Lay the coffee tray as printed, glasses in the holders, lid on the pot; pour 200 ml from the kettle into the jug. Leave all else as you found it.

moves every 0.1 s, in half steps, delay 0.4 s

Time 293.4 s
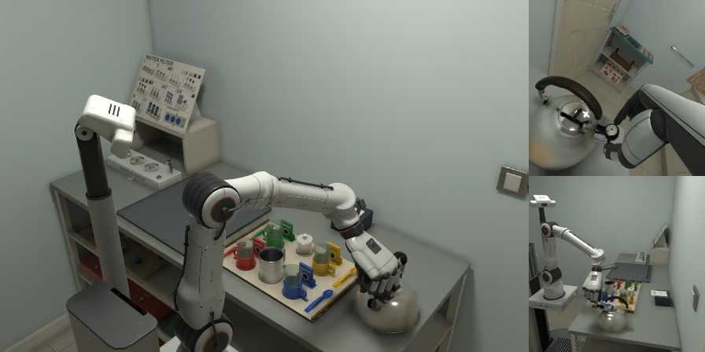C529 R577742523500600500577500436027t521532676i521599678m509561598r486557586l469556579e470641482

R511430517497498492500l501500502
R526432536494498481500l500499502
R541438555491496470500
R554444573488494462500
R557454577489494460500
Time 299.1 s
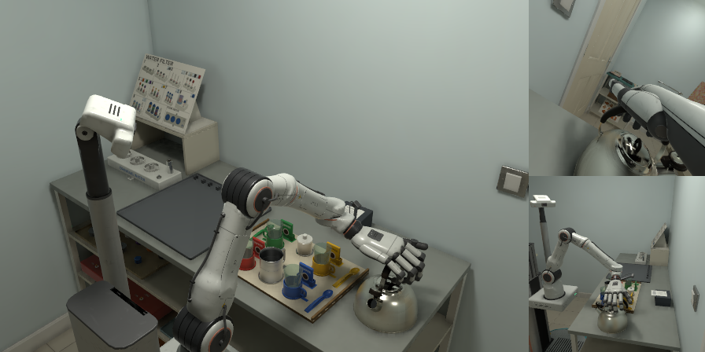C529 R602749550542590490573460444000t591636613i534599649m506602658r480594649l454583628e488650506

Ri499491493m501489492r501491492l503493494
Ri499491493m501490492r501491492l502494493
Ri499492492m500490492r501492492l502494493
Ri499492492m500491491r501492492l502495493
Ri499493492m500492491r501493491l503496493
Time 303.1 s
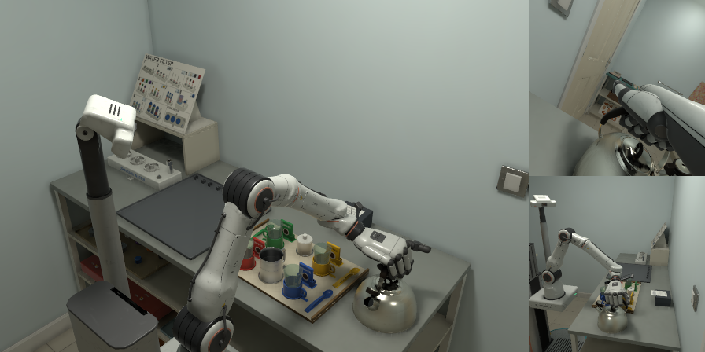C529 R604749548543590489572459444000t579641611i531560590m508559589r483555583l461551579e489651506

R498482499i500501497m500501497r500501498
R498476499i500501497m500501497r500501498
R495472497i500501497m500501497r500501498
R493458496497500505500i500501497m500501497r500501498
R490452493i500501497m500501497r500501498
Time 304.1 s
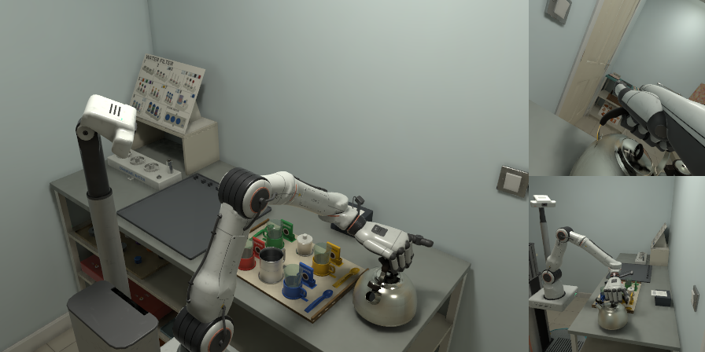C529 R604740547543590490572459444000t577642610i532560583m508561581r483557577l461550578e485648501

R494476495m500501497r500501498
R496482495r500501498
Rm500501497r500501498
Rm500501497r500501498l499500499
Rr500501498
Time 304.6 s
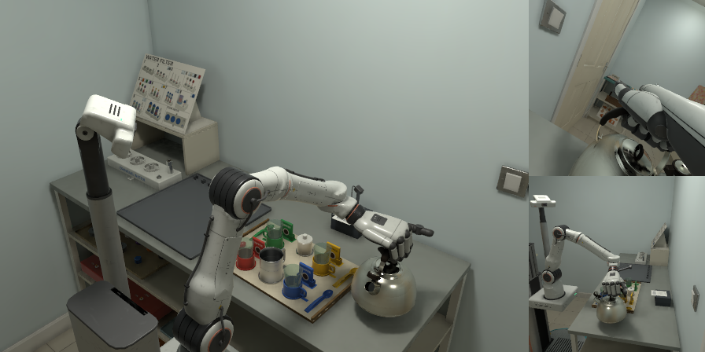C529 R602731545543590490572459445000t577642610i532560582m508561578r483558574l461550577e482646498

Rr500501498
R496492498499500506500r500501498
Rr500501498
Rm500502500l500501498
R496488500497500505500r500501498
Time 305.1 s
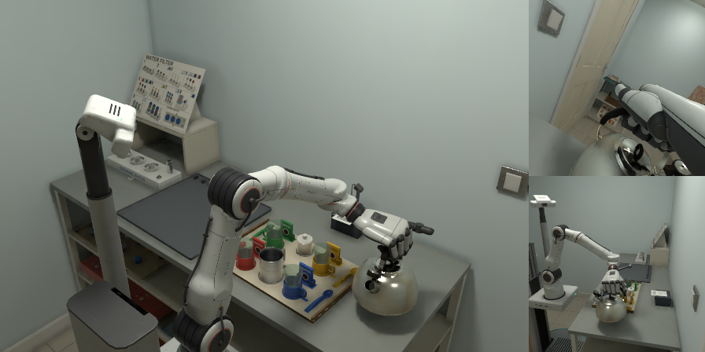C529 R602730545543590490572459444000t577642610i532560582m508561575r483558571l460550577e481646497

R495482502
R490474506l500500498
R483464511r500501498
R476456519
R473448526
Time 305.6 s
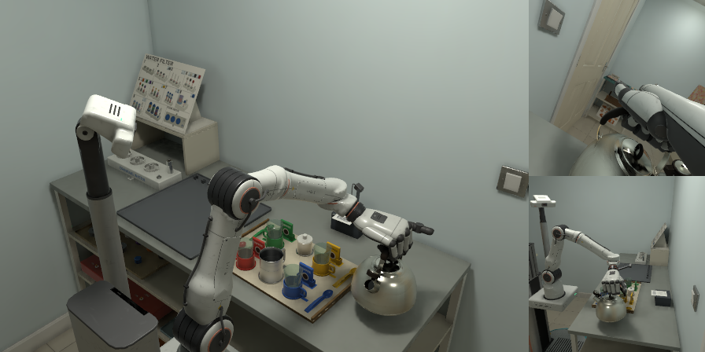C529 R602730545542590489573459444000t577642610i532560582m508561575r483558569l461550577e481645497

R472448533r499501498l500500498
R468452540
R465460549498500504500
R459468557r500501498
R457478561l499501498
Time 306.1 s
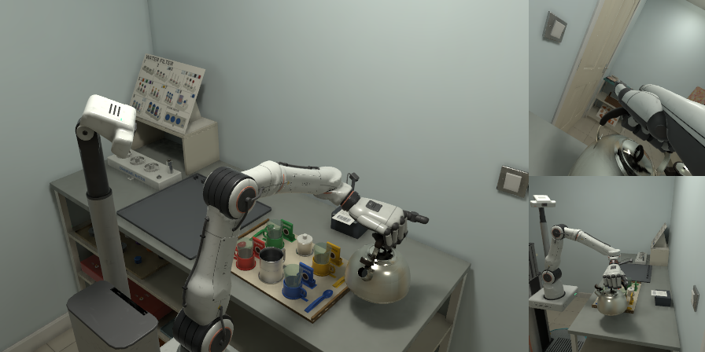C529 R596719552543590489572459445000t577642610i532560582m508561575r483559568l461549576e478645497

R450480566
R442484569498500504500
R433482569
R427482566500500504500
R422482559
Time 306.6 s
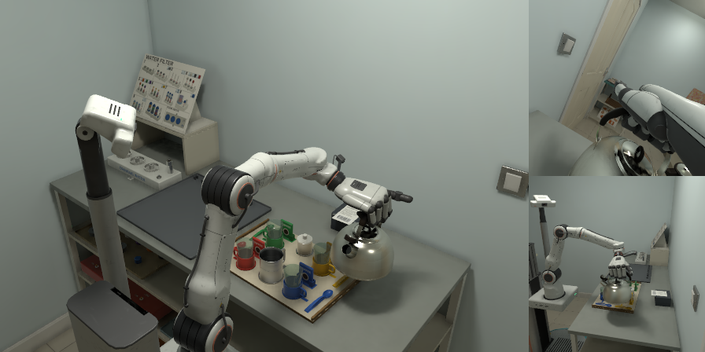C529 R587713566543589489572458444000t577642610i532560581m508560574r482559566l461548574e477646503

R421484551500500504500
R427484541500500504500
R431486534503498504500
R431486529506500501500l500500498
R432484526511500497500
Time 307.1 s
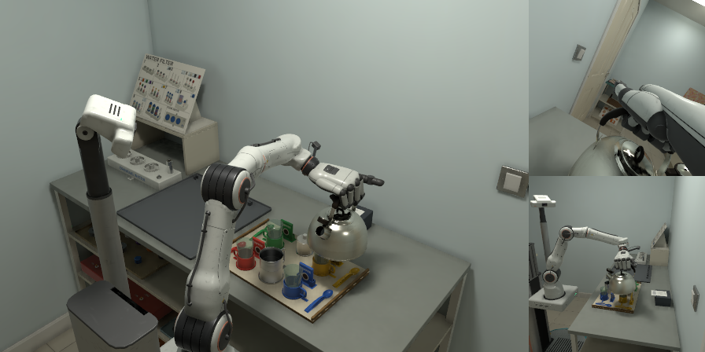C529 R568710585545589490571458444000t577642610i532560581m508560574r482559566l461548574e474649511

R441484523515500492500
R446486521519500490500l499501498
R449490521521500486500
R450490519524500485500
R458490516523500487500
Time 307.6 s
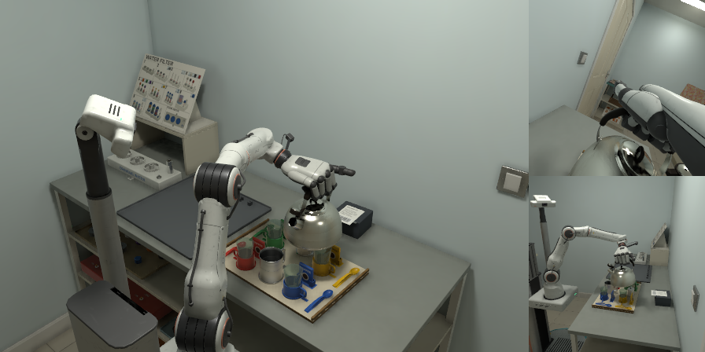C529 R549708595550586497569458441000t577642610i532560581m508560574r482559566l461548573e468649513

R467490512519500490500
R478492507512500495500
R486492502508500497500
R492492498l500500498
R494492499503500504500
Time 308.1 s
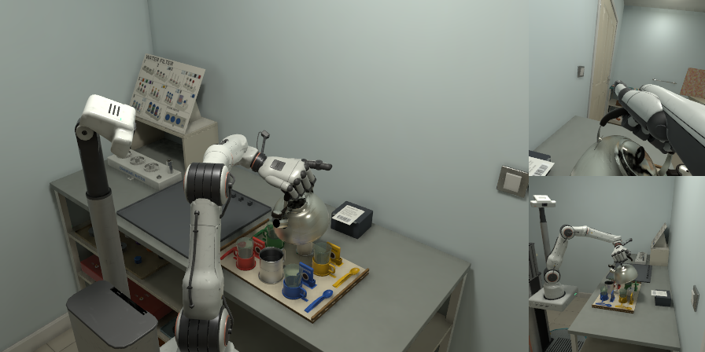C529 R537706602564575514562460432000t577642610i532560581m508561574r482559566l461548572e463648512

hold
hold
hold
hold
R498492495
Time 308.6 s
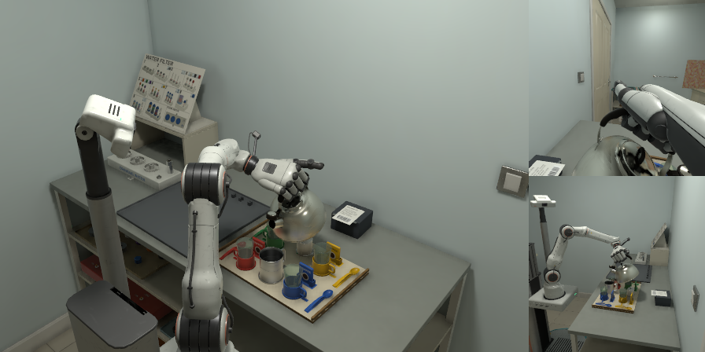C529 R534706604568571519560461430000t577642610i532560581m508560574r482559566l461548571e462648512

hold
R501490494501500503500
R504490493
R505490491502500501500
R505492491
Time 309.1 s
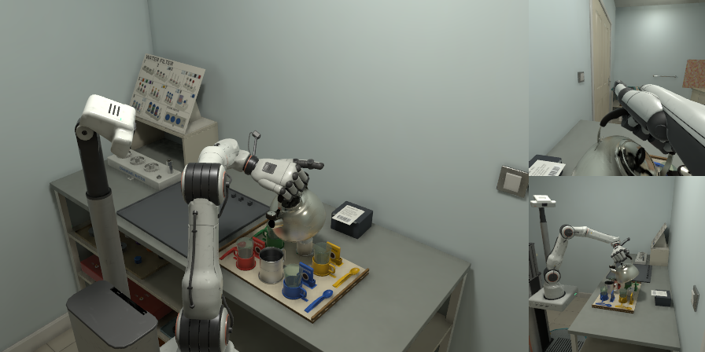C529 R534706604568571519560461430000t577642610i532560581m508560574r482559566l461548571e462648512

R506490489504500502500
R506490488504502502500
R502490488504502500500
R498490490504500500500
R496488491504500500500
